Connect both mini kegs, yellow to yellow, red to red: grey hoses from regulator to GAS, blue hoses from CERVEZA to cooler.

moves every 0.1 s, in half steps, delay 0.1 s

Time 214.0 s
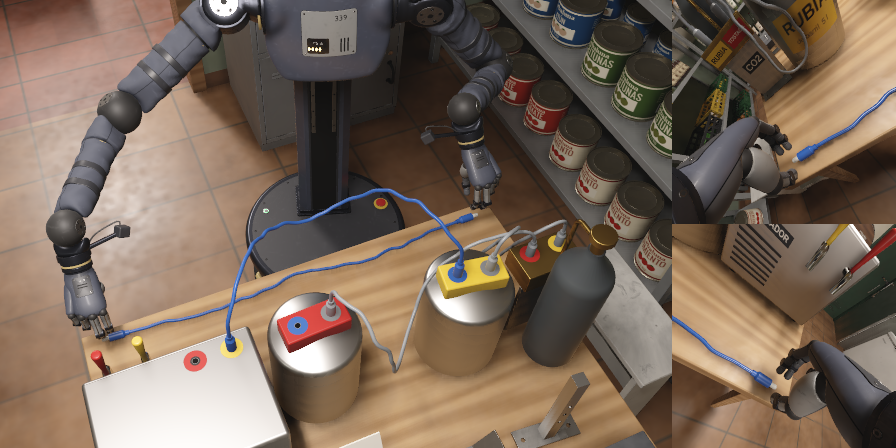C553 R381830437497600499533500406028t515525624i524568625m506568625r490540566l479539559e383778538 L583830520504600503460499592028t515475625i524432625m506431626r490459566l479461560e604806610

R516542494 L496544480498502504500
R510538498 L497542488498502504500
R504530500 L498534495
R502520501 L498524499
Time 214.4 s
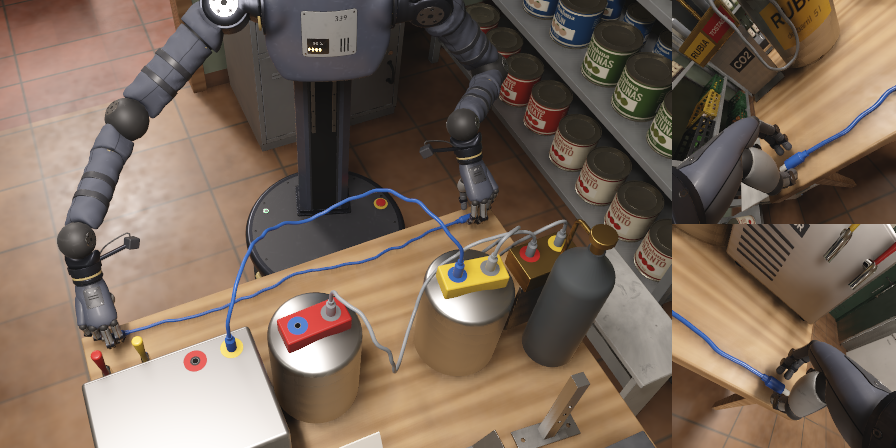C553 R384839436497600499534500406028t515525624i524568625m506568625r490540566l479539559e387781536 L582838516503600501461500592028t515475625i524432625m506431626r490459566l479461560e602809611

R500512500 L500514500
hold
hold
hold
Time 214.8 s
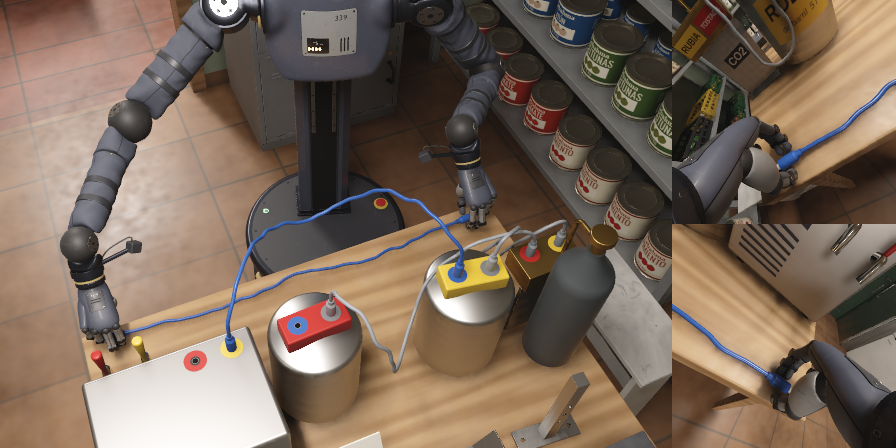C553 R384842436497600499534500406028t515525624i524568625m506568625r490540566l479539559e388782535 L582842516502600501461500592028t515475625i524432625m506431626r490459566l479461560e601809611

Rt500504500i500496500m500496500 Lt500496500i500504500m500505500
Rt500505500i500495500m500495500 Lt500495500i500505500m500506500
R500504500t500505500i500495500m500495500 Lt500494500i500505500m500506500
R500506500t500504500i500494500m500495500 Lt500494500i500505500m500506500
Rt500504500i500494500m500495500 L501500498t500494499i500505500m500506499
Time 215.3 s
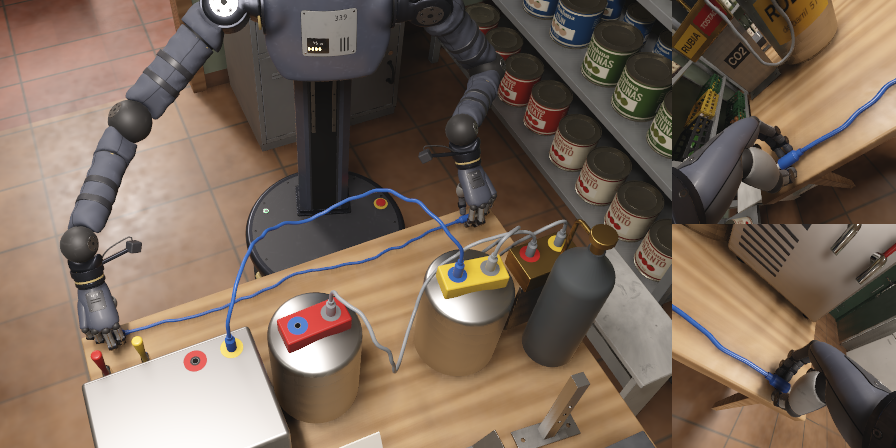C553 R384841436497600499534500406019t515529625i524564626m506563625r490540566l479539559e388782535 L581841516502600501461500592020t515472625i524437625m506438626r490459566l479461560e601809611

Rt500505500i500494500m500495500 Lt500493499i500506500m500506499
Rt500501500i500493500m500500499 Lt500498499i500506500m500501499
R500508500t501507498i499496499m500497499 L501502498t501487496i499505498m500506497r500500499l500500499
Rt502519493i498492496m500492496r500501498l500500498 Lt502476492i498509496m499510495r500500497l500500497
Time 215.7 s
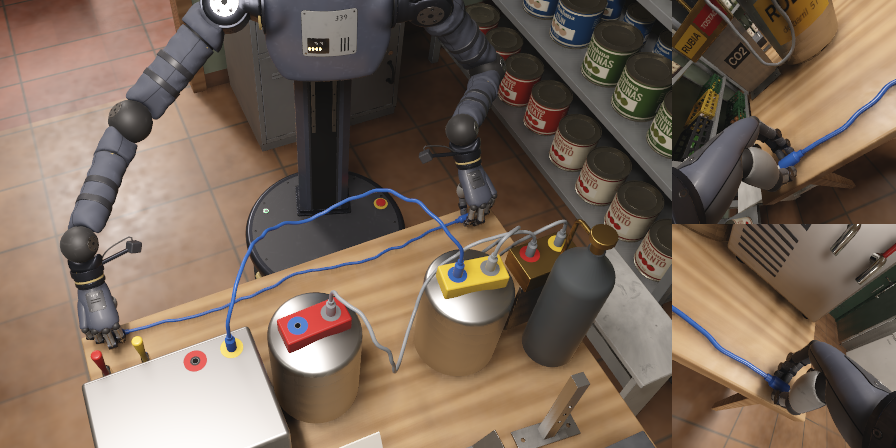C553 R384841436497600498534500406015t515530625i524559627m506560625r490540566l479539559e388782535 L582841515502600501461500592015t515471625i524441626m506441626r490459566l479461560e601809611

Rt503529488i497488494m499487494r500500497l501500497 Lt504468487i497513494m499515493l501500497
R499506502t504530487i497485494m499486493r500500497 Lr500500497
Rt503529488r500500497l501501497 Li497514494r500500497l501499497
Rr500500497
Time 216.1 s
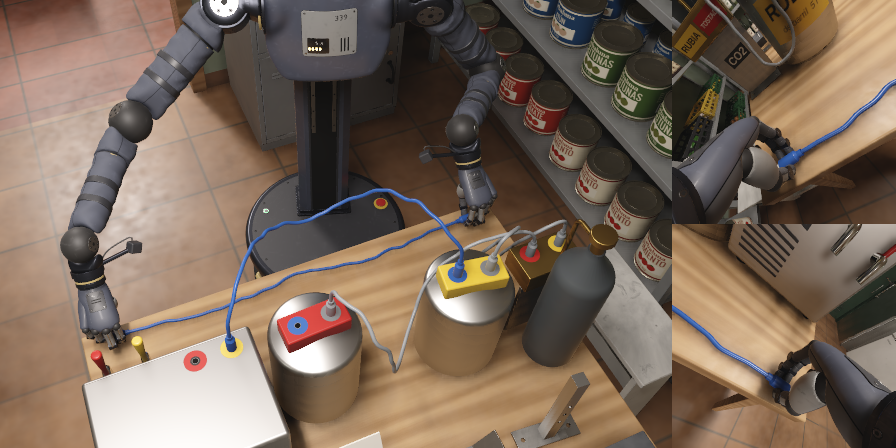C553 R385842436497600499534500406012t515533624i524560625m506560625r490540563l479539557e389782535 L582842515502600501461500592012t515468624i524441625m506441625r490460562l479461557e601809611

Rr500500497l500500498 Lr500500497l500500498
Rr500500497l500500498 Lr500500497l500500498
R499502502 L498498499
R504482511501502498500r500501497l500501498 L496488498498500499500r500499497l500499498
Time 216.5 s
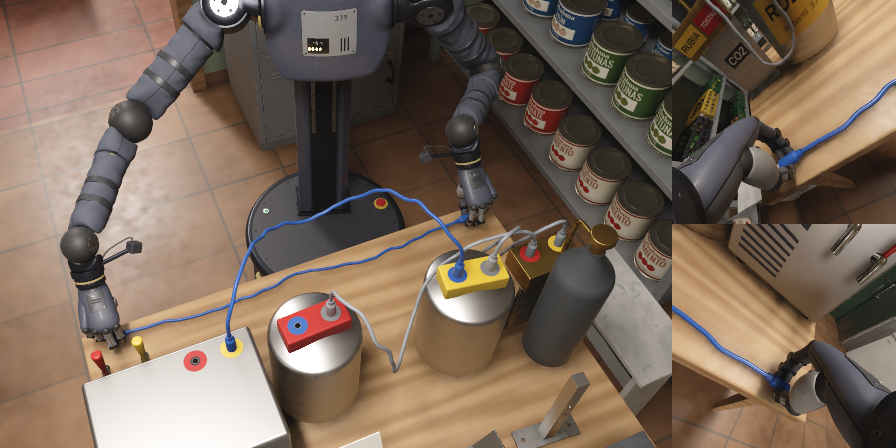C553 R385842436497600499534500406012t515533624i524560626m507560625r490540559l479540554e389782535 L582842515502600501461500592012t515468624i524441625m506441625r490460559l479460554e601809611

R509456519501506494500 L492476494497498501500
R513430530499514487500 L486464487497494501500
R519420537501520478500r499501499l500501499 L481458478497492501500r499499499l500499499
R520426533503522475500 L475456469495488502500
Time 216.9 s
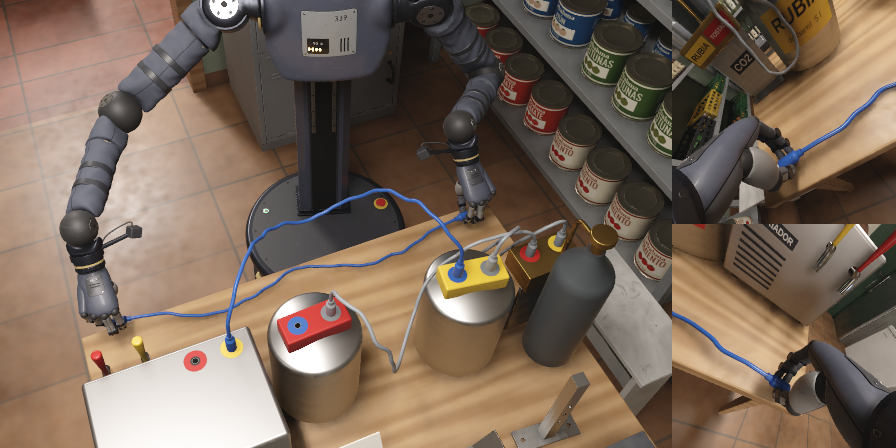C553 R387831441504600498527497404012t515533624i523560626m507560625r490541557l479541552e382781541 L579836513502600499459501591012t515468624i524441625m506441625r490459557l478459552e600810609

R521436527501524474500 L470460465493484501500
R522444525501524474500r500502499 L468464459492482503500
R521446522499524473500 L466466458492482503500
R522450519499524473500 L465470460492482503500
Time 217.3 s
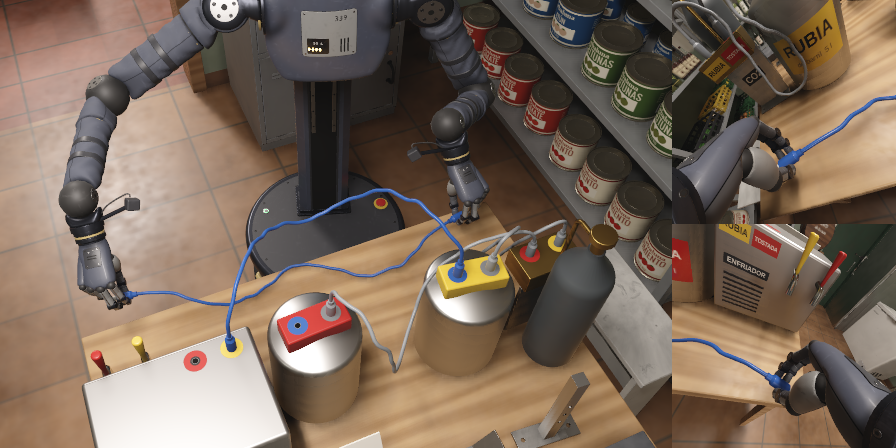C553 R392817447522597496508494401012t515533624i523560626m507560625r490543556l478541551e374777551 L573827505501600494448505585012t515468624i524441625m506441625r490458556l478458551e593816596

R525452518497524472500 L465472460489482504500
R528454517497524472500 L465474460489482504500
R528454515496524474500e479478528 L464476462489480504500
R532456512494524473500e481482527 L465478465489480504500
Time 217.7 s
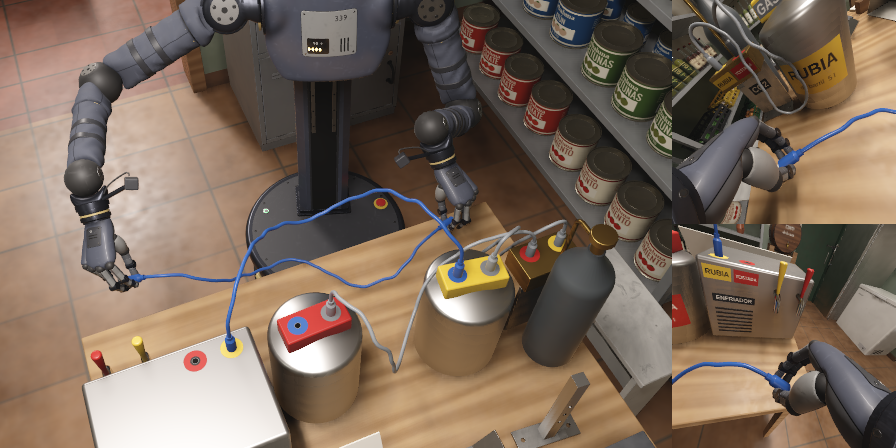C553 R399806450540591488489492401012t515533624i523560626m507560625r490543556l478541551e370774558 L565821496499599487437509577012t515468624i524441625m506441625r490458556l478458551e583819583

R534456511494524473500 L465480467489482504500
R537456510494524473500 L465480471487484505500
R539454506492524474500 L464482473487484505500e465500471
R541454505490524474500 L465482475487484505500e466498474
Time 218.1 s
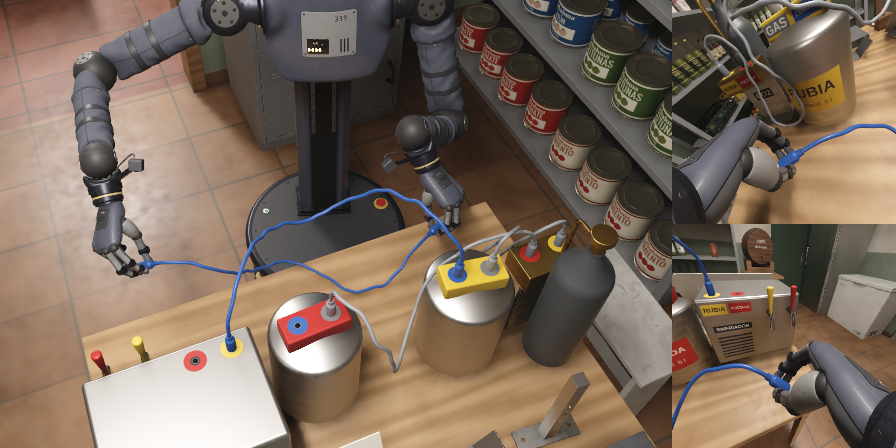C553 R407796452553581475469491405012t515533624i523560626m507560625r490543556l478541551e366771563 L557817489498598478426513566012t515468624i524441625m506441625r490458556l478458551e573821574

R545454503490524474500 L466482478486484507500e464500477
R549454502489524475500 L465484484485484509500
R553454500489524475500 L466484489483486508500
R554452498487522475500 L465482495483488508500
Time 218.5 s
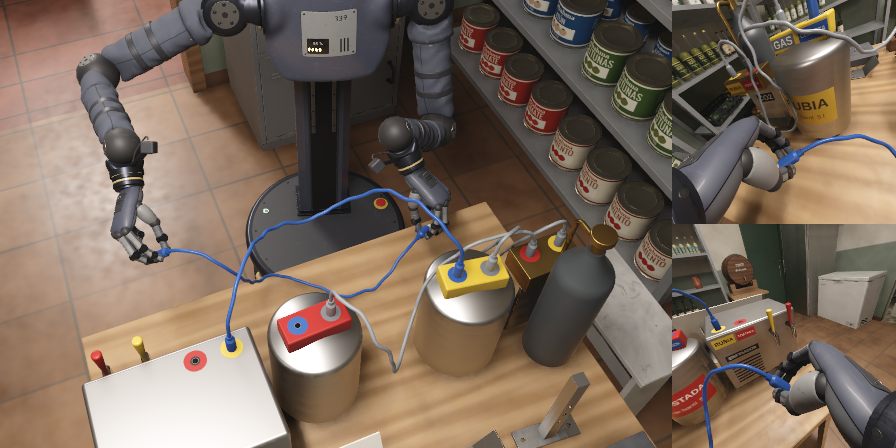C553 R417786451560568458451491413012t515533624i523560626m507560625r490543556l478541551e367774565 L549813484496595468418515555012t515468624i524441625m506441625r490458556l478458551e566821569

R556448497486524476500 L464482501483490508500
R561446497486524478500 L465482509481490507500
R566444495484524477500 L466480513481492507500
R569442494484524477500 L466478518481494509500
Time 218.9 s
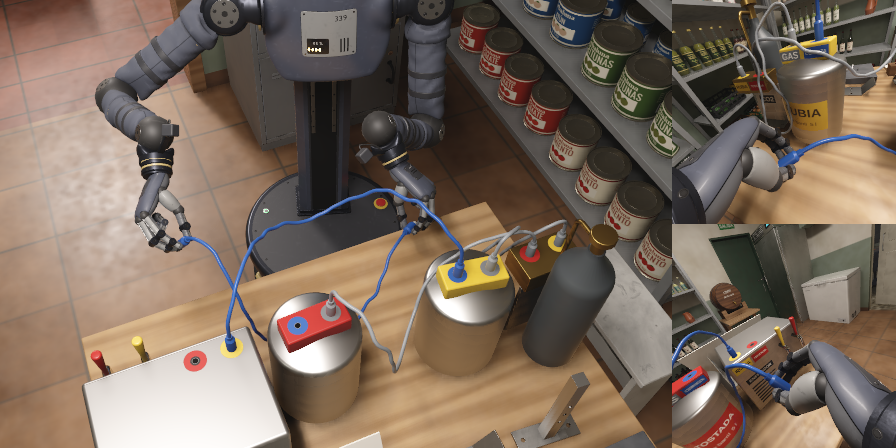C553 R430774450562552441435492424012t515533624i523560626m507560625r490543556l478541551e376786559 L541809485494589455413518546012t515468624i524441625m506441625r490458556l478458551e559822569

R569440494484524477500 L466476518481494509500
R570436496486524478500 L466474513481494507500e482502505
R566436499486522478500 L466474507484494506500e480498495
R554446502489518482500 L471478500489494506500
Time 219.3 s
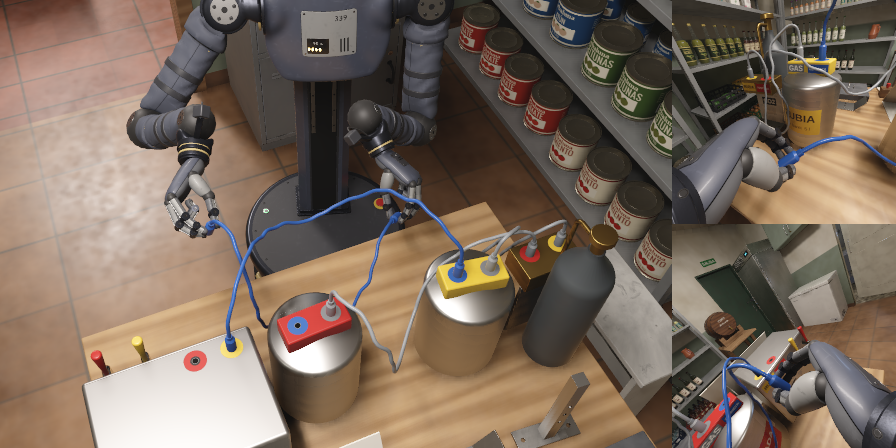C553 R444760448557534425421496438012t515533624i523560626m507559625r490543556l478541551e393798546 L534803488492582443410518540012t515468624i524441625m506441625r490458556l478458551e554823572

R538460504493512486500 L479484497492496503500
R521478503497506492500 L488492497
hold
hold
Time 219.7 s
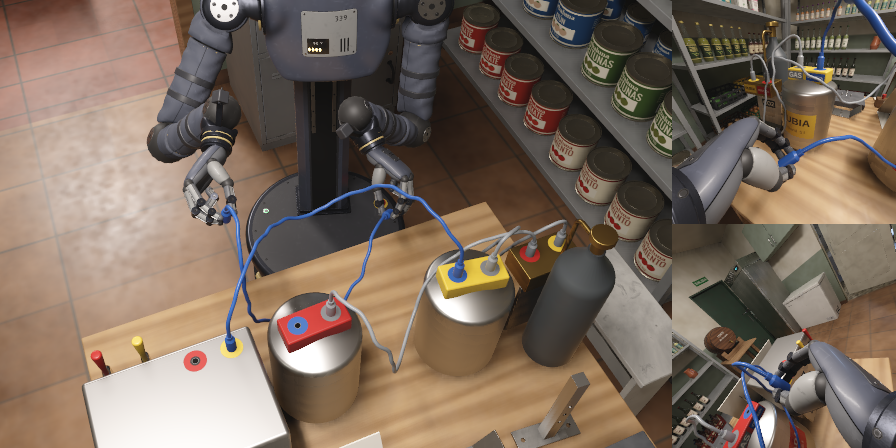C553 R451752448553526419417500445012t515533624i523560626m507559625r490543556l478541551e406800537 L530800487492579439409518536012t515468624i524441625m506441625r490458556l478458551e550822570

Lt503471488i497515494r500499499
hold
hold
L500498500499498502500
hold
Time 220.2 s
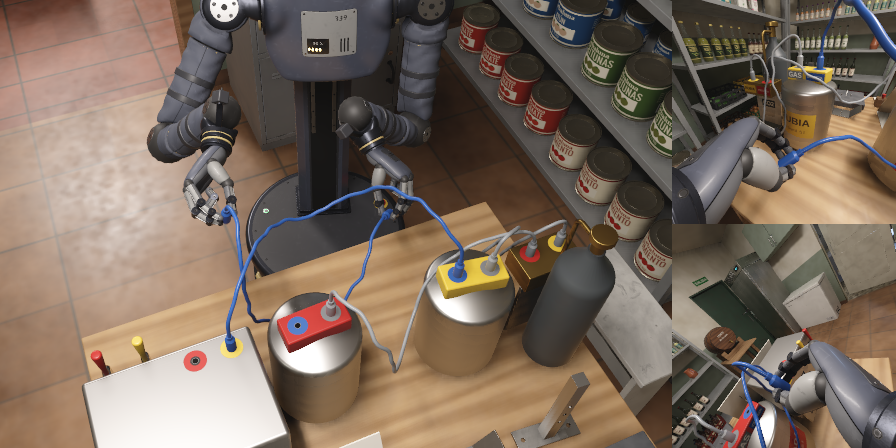C553 R451752448553526420417500445012t515533624i523560626m507559625r490543556l478541551e406800537 L530800487491579439409518537012t515468624i523441625m506441625r490457556l478458551e550822570

R499498502 L500500500500500500500 B503500493
B510500479
R498500499 L498500499 B518499462
B524499447
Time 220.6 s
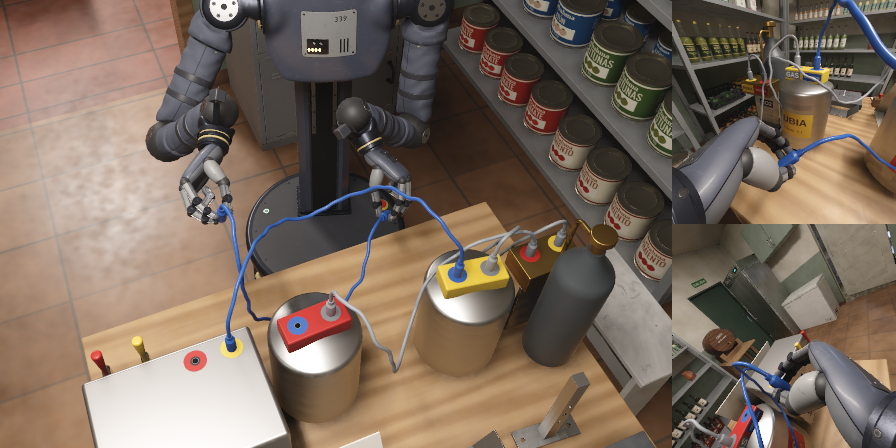C553 R448752449551526418415500447012t515533624i523560626m507559625r490543556l478541551e404800537 L527800485490579439409518538012t515468624i523441625m506441625r490457556l478458551e549822567

R494504495 B529498438
L496500498 B531498434
R497498501498502499500 B531498435
B528498441
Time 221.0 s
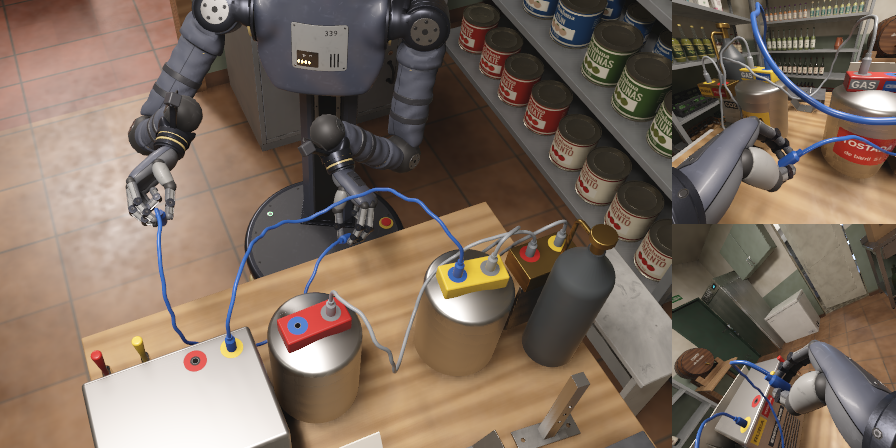C553 R419752447536526410407500463012t515533624i523560626m507559625r490543556l478541551e393800543 L504800469479579442418518554012t515468624i523441625m506441625r490457556l478458551e540822546

R502500501500500500500 B524499450
B517499464
L503498503 B509500480
R505496502 L505498504
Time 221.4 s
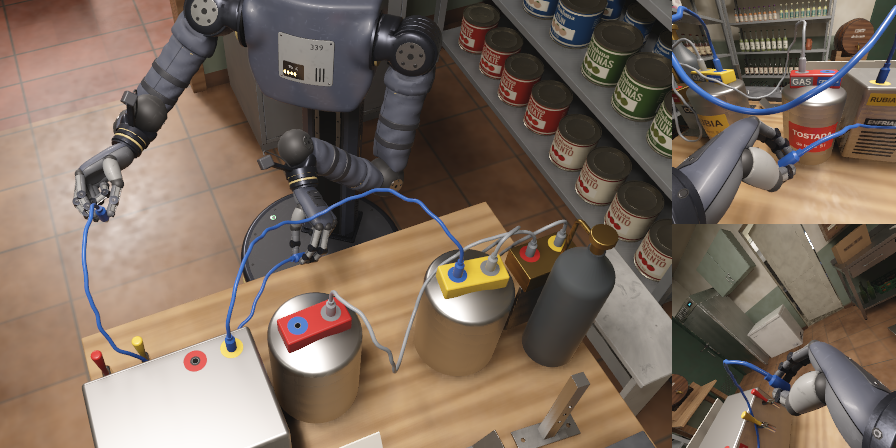C553 R395753450521526406402501478012t515533624i523560626m507559625r490543556l478541551e384800549 L482800458471579446427518566012t515468624i523441625m506441625r490457556l478458551e530822530

R507494503 L507498503
hold
L500500500
hold
